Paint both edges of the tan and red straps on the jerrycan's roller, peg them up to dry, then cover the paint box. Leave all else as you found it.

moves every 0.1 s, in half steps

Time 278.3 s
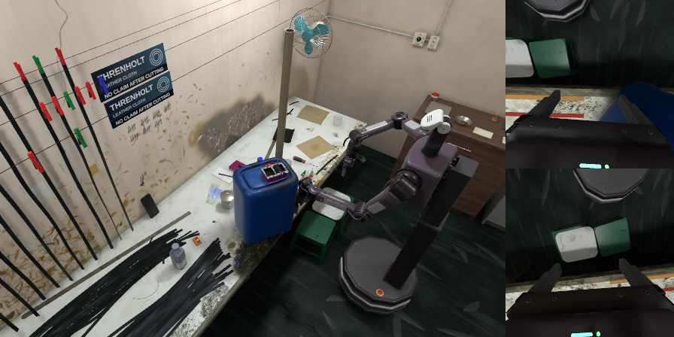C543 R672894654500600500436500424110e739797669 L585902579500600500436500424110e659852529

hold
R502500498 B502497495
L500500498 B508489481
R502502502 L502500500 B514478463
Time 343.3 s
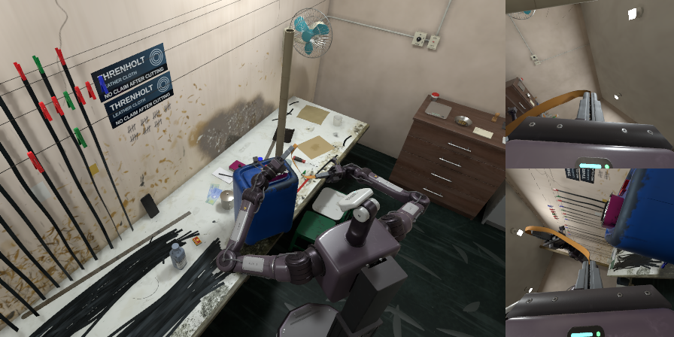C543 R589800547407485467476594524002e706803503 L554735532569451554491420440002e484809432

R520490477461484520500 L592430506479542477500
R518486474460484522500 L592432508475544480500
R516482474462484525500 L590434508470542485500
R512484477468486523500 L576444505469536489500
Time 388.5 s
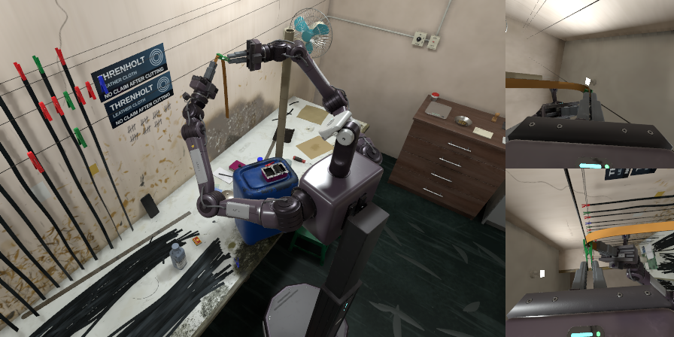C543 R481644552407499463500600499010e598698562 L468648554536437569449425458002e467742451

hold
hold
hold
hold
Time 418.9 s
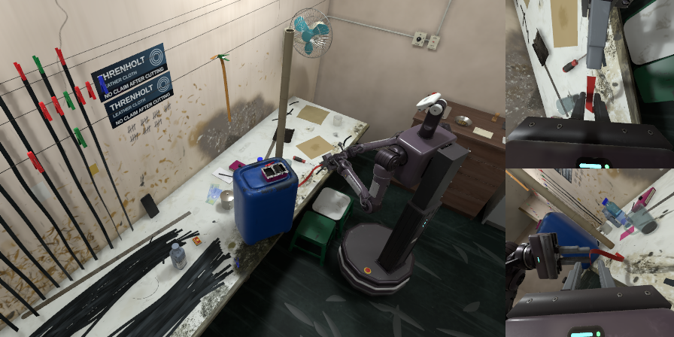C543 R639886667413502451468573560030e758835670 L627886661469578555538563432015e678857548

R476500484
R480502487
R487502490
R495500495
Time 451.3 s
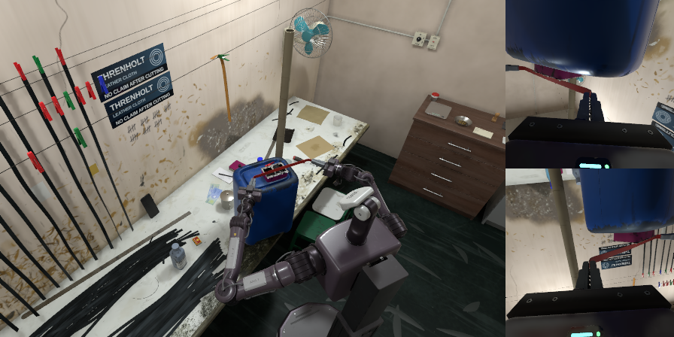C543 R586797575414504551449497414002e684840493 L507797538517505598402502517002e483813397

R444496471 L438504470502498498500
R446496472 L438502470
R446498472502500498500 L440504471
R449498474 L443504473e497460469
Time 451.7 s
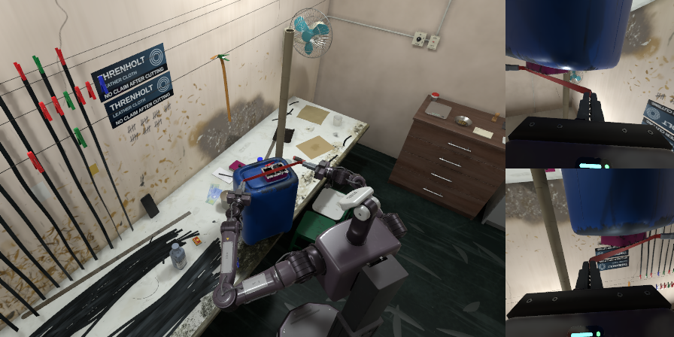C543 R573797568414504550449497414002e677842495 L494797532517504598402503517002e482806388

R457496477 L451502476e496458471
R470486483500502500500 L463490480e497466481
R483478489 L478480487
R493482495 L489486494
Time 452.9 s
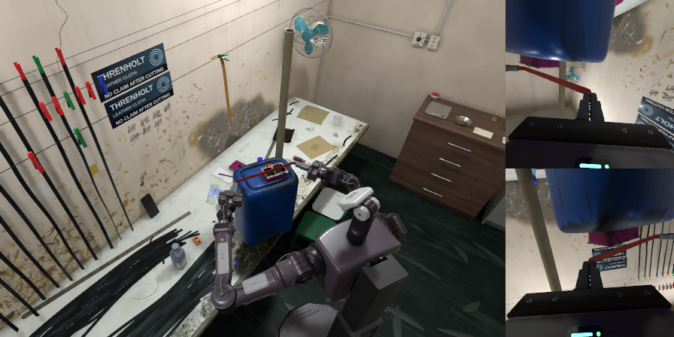C543 R564794565414505550449497414002e671842498 L485794528517504598401503517002e481798384

hold
R504482501506502503500 L498482498506500503500
R506466499509502505500 L499464496509500505500
R510472487507496505500 L506470485508504503500
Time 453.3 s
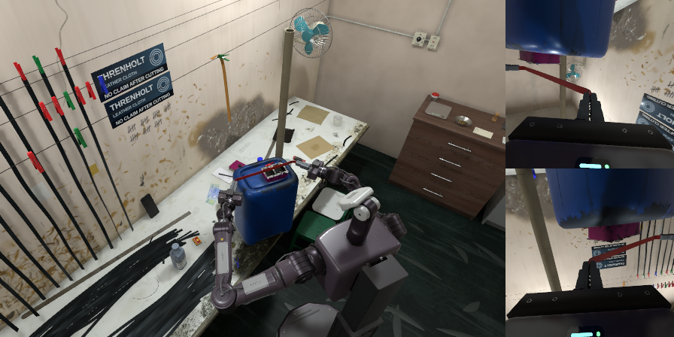C543 R565791565414502551449499414002e671842499 L485790528517501598402501517002e481797384

R518486472504488503500 L518488474504512501500e505486481
R527492458502480502500 L532494460502522500500e511516481
R530490446502472500500 L540496447502528500500
R534490436506466501500 L544496440504534503500
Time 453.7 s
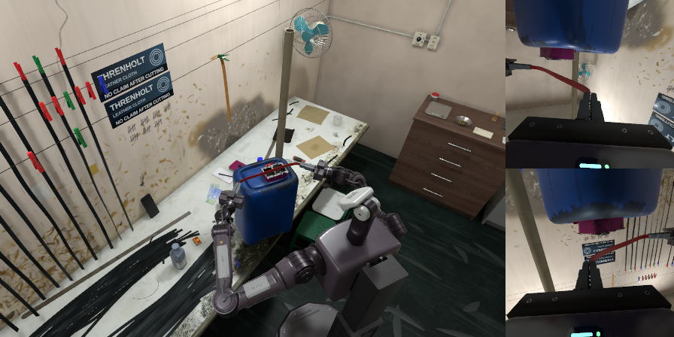C543 R569788556407500538462500407002e677841498 L491788520531500595405500531002e483800379

R540492433510462503500 L544492436509538505500
R542492438515460506500 L542492436515540508500
R539492443521460507500 L539494441521538511500
R536494451529462508500 L536496449526536518500
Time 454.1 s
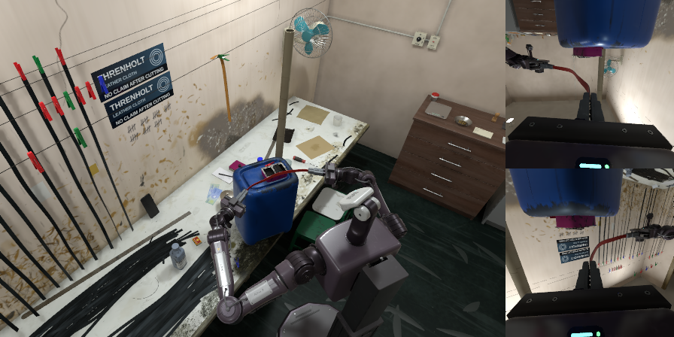C543 R578786543401495510489509401002e685839495 L500786507557495582418490556002e487806376

R535496457537466510500 L533498454531536523500
R532494460547468513500 L530498460538534528500
R529494466556468515500 L527496466546530533500e484460510
R526496474567472514500 L527496472555528541500
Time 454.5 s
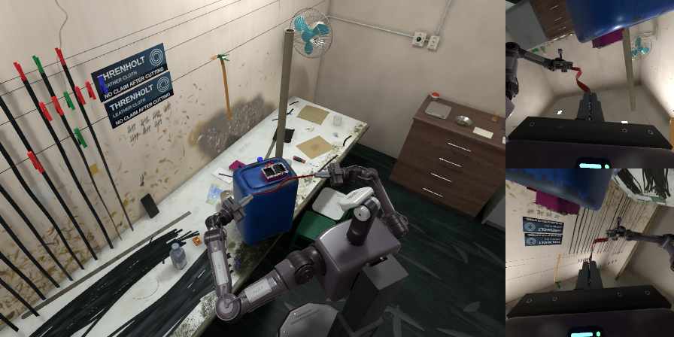C543 R585785535402488482511543410002e690835495 L506785499577489563439457567002e485801377

R525496480572478517500 L524498477558524545500
R518498487562486516500 L517498484551516538500
R511498492547492511500 L512498490540508528500
R509498493541494510500 L509498491535506525500
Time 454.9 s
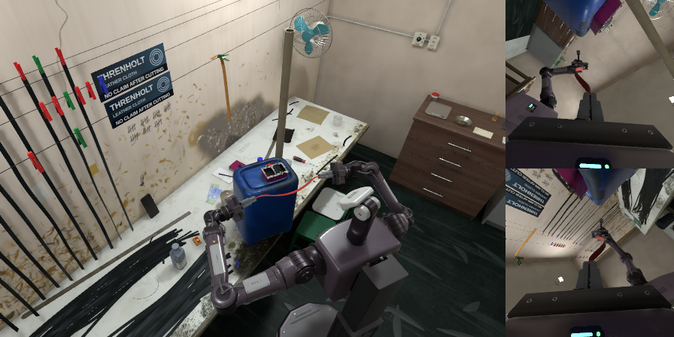C543 R588784532407491465514579441002e695826500 L510784496587491548465420549002e481790381

R509500493541494510500 L509498491533506525500
R509500495551496512500 L509498495540504528500
R511498496572496521500 L511500496560504542500
R512498498591498528500e523454512 L512498498579502552500
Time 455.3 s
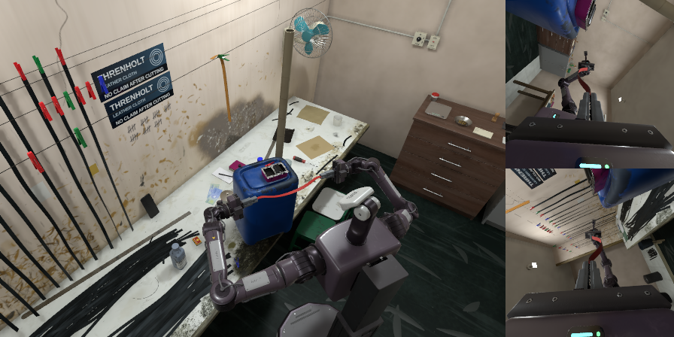C543 R590784531409497459506598479002e699818503 L512784495590497543488402519002e480788383

R512500502599500529500 L512496502586500558500
R511500506601504529500 L511498506588496560500
R508498511599508527500 L509500509584492559500
R506500517593512524500 L506500513578488558500
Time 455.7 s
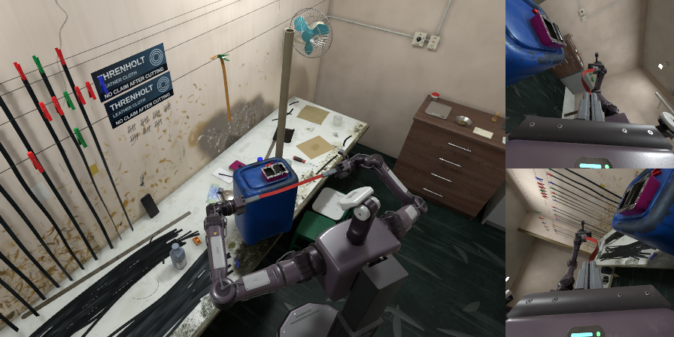C543 R592783533407508464487584552002e706807503 L514783497588508547531415456002e480784382

R503502521586518521500 L505500521573482555500
R500504526578522518500 L502502527565478550500
R497504530568526516500 L499504530554474543500
R495506536558530515500 L496506538547472535500
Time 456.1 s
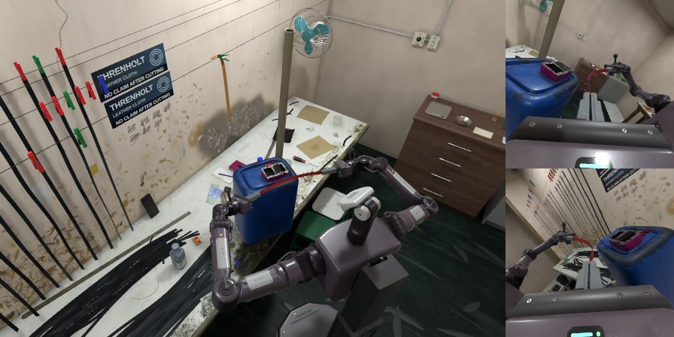C543 R592784539402511485491537592002e713802496 L514784503575512565565463433002e483774377

R493508544547532511500e512512477 L493506544540470528500
R491508549537534510500 L491508549533466523500
R486508552529534508500 L488508555526464518500
R483508558523536508500 L485510558520462513500
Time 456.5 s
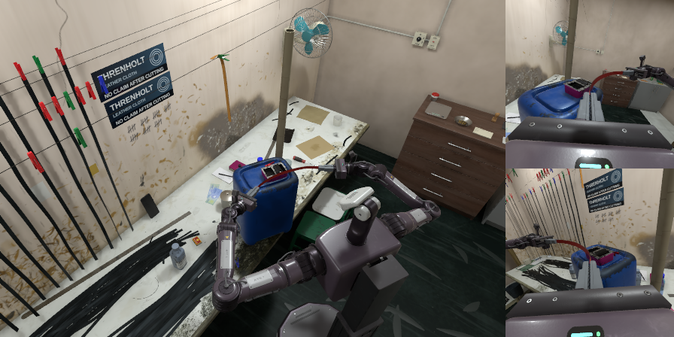C543 R590785550401505513514508599002e714805493 L512785514554505584584493446002e483776378

R482510566515538506500 L482510564513462508500
R482510568510538503500 L478510567507462505500
R484508566504536501500 L476510563504464503500
R489508559500530500500 L475508555502470500500
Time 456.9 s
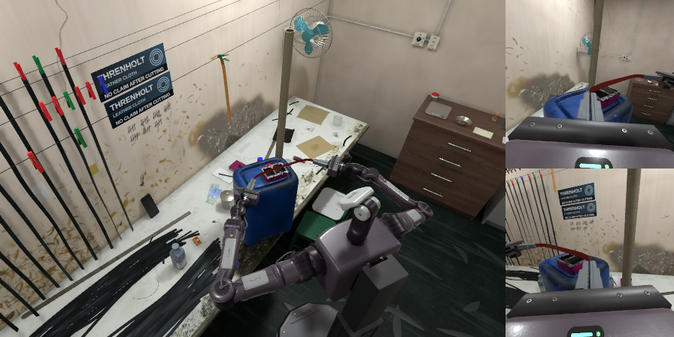C543 R586787565409500540540500591002e709812497 L508787529529500596596500471002e480792387

R493508545500522500500 L482506542500478500500
R496506530500516500500 L488504526500484500500
R500502514 L492502511
hold
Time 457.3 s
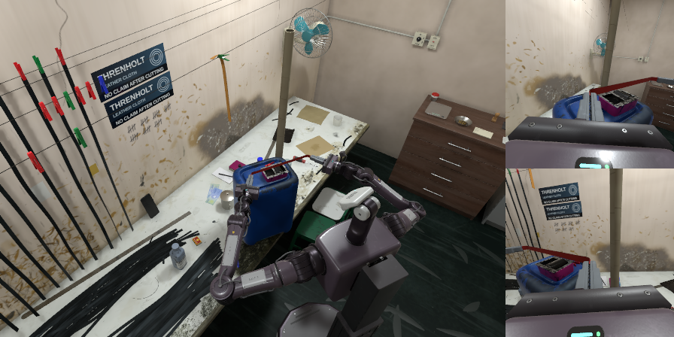C543 R584788572414500551551500586002e704816500 L505788536517500598598501483002e479800394

hold
hold
hold
hold
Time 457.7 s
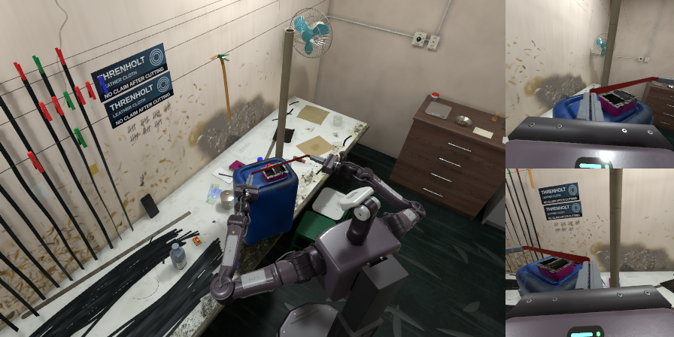C543 R584788572414500551551500586002e704816500 L505788536517500598598501483002e479801394

hold
R506500501 L497500495
L495500495500498498500
R506500501
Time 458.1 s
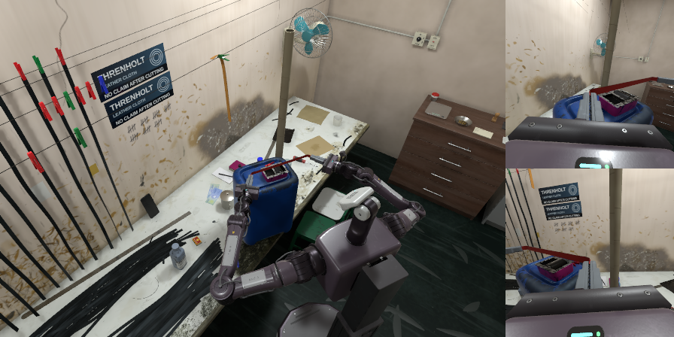C543 R584788572414500551551500586002e704815500 L505788536517500598598500483002e479800393

hold
hold
hold
hold
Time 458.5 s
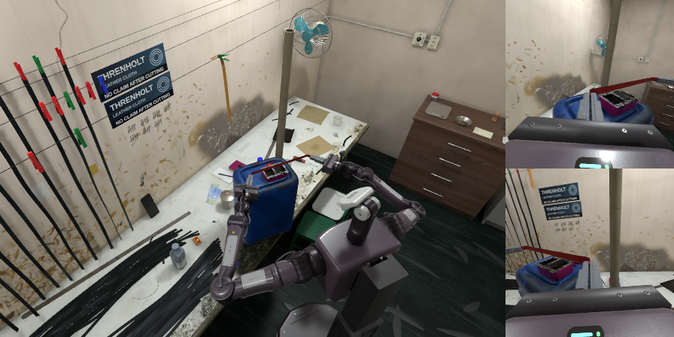C543 R584788573414500551551500586002e704815500 L505788536517500598598500483002e479800393

hold
hold
R504512501498502500500 L494512499498498500500
R504526503496502499500 L494524501494498497500
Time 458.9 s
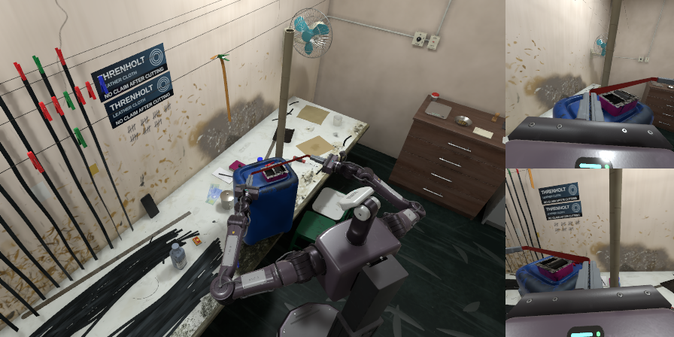C543 R584789573414501551551500586002e704816500 L505789536517501599599500483002e479801394

R503534505494502497500 L494534501492498497500
R503534505494502497500 L494536501494498497500
R504528503 L494528499
R504520501498502500500 L494520497
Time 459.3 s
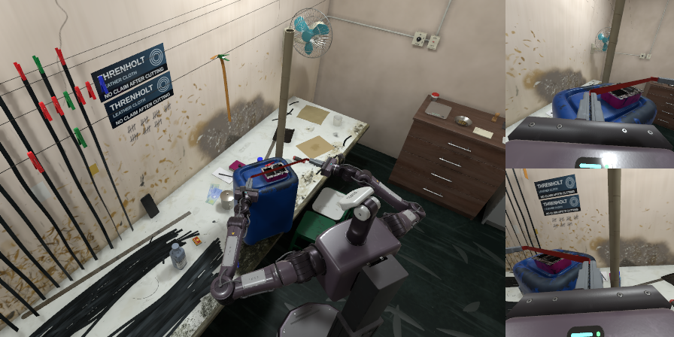C543 R584796573414504551551502586002e704817499 L504796537517504598599498483002e480802394

R500512498 L489512492
R493506495 L483506489
R481502489 L472504486500498498500
R472498484500502498500 L461506480
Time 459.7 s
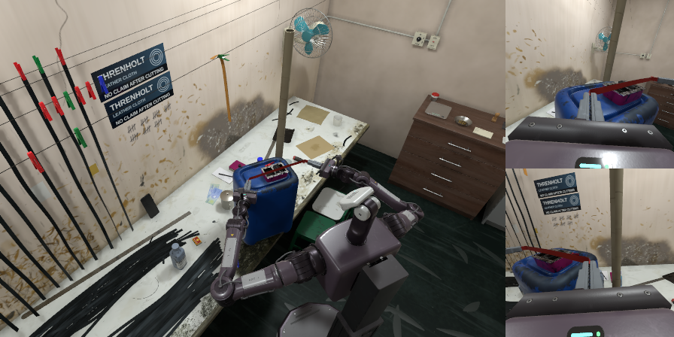C543 R581797572414504551551503586002e702819500 L501797536517504598599497483002e480801392

R461498478 L449506474501500496500
R453496475502502498500 L444506471
R449498474503502496500 L440508471501498496500
R449498474501502496500 L440508471
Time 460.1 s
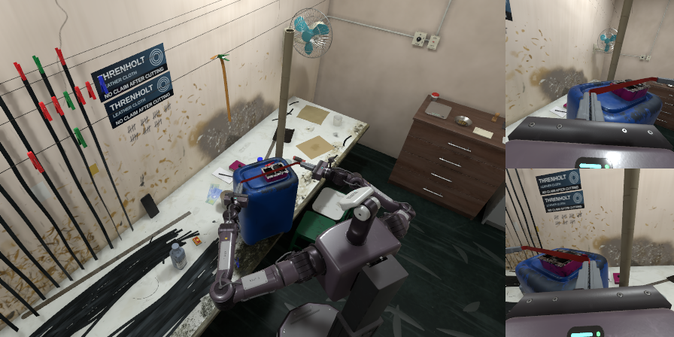C543 R570797567414505551551501586002e694823504 L491799531518503598598495482002e480793386

R449500474498500498500 L440508471502498498500
R449500474495500495500 L440506469
R449502474491502495500 L440506469500498498500
R449502476485504492500 L442504471
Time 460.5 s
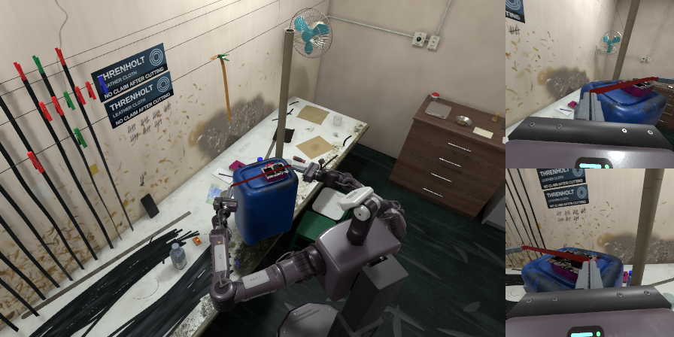C543 R558796562414510550551502586002e683826509 L478800525518502598598494482002e481786382

R455502479477502488500 L447504474
R464500484474502488500e428486534 L453502477
R470502485477502488500 L461502478
R475502488485504492500 L467502481
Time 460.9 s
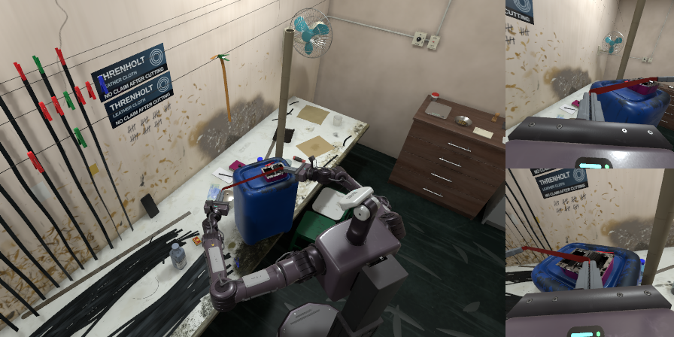C543 R548796558416525548552512585002e669824516 L468801521518502598598494483002e481782381

R483504489 L476502484
R493506495496502497500 L483502489
R506506503 L495502495
R517504507 L508500501
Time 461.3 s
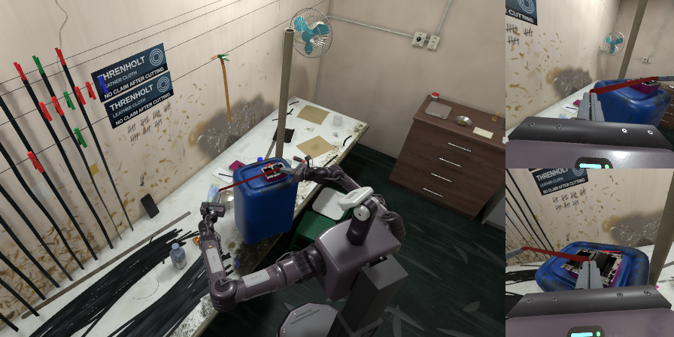C543 R544796556416527548552514584002e664823518 L465801519517502598598494483002e481781380

R530504513504502503500 L521500507
R540506516511502506500 L529500510
R546508517521500509500 L534498513
R550502520526500512500 L540498516
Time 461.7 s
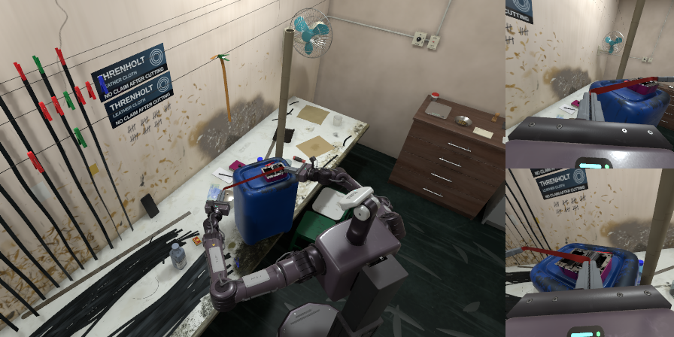C543 R551797559415520549552509585002e674825514 L471801522517502598598494483002e481783381

R557502523523502512500 L548498519
R565502526517502509500 L553496522
R568500529511502506500 L557494525
R568500529505500505500 L559492525498498502500
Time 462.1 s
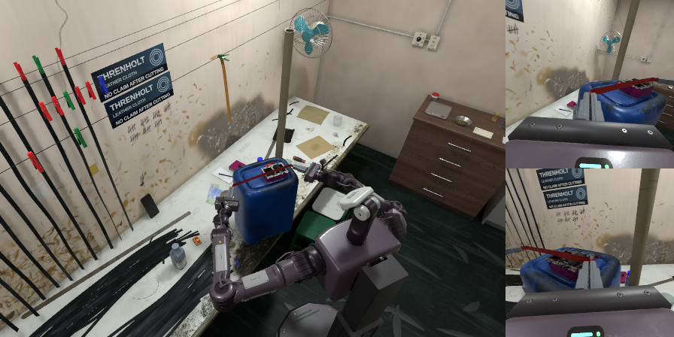C543 R563797564414508551551501586002e688825507 L483800527517502598598494483002e480789383

R566500530 L557492525497498504500
R566502530499502504500e546484475 L557492525
R566504530 L557492525500500502500
R566504530499502504500 L557494523497498504500
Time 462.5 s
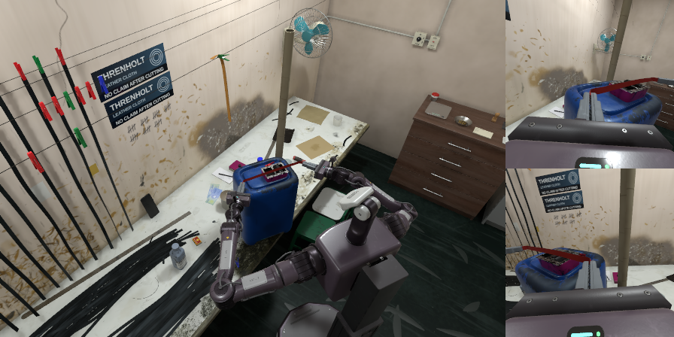C543 R576797570414505551551502586002e699821502 L496798533518503598598496483002e480798389

R567504528 L557496523
R567504528499502504500 L557496525
R566506530 L557496525500500502500e501530545
R564508530497502504500 L557496525497500504500
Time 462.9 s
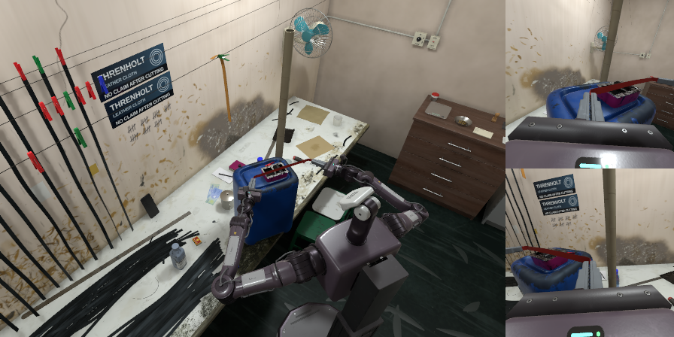C543 R589798576414503551551503586002e707815496 L510797539518504598598498483002e480806398

R565510528497502504500 L557496525497498504500
R567510528497502504500 L557498525497498504500
R565510528499502504500 L555498525496498501500
R565510528499502504500 L555500525494498501500
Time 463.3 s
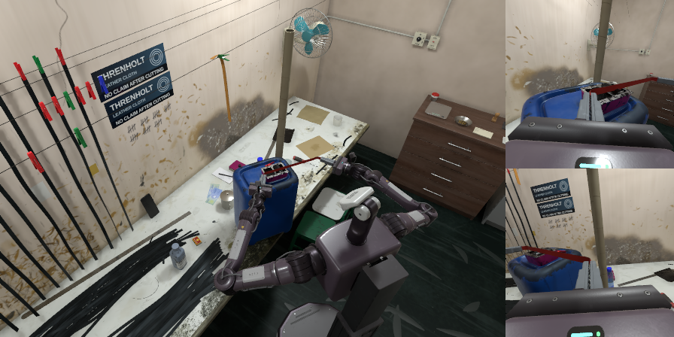C543 R602800582414502551551506586002e714809492 L523796546517507598598500483002e482813410

R565508528 L555502525492498499500
R563504528e514486486 L553502524487498494500
R557502525 L547502523479496489500
R549502522 L539500520472496486500
